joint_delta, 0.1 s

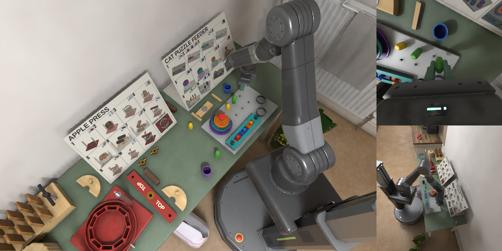R joints -1 47 95 0 38 -49, 527 -55 85, 0 0 -100, 77 -63 1, 19. Torso joints 434. Base. Camera -38 448 1068, 43 -15 -89, -39 -92 -3

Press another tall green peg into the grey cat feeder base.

R487510525503467511481
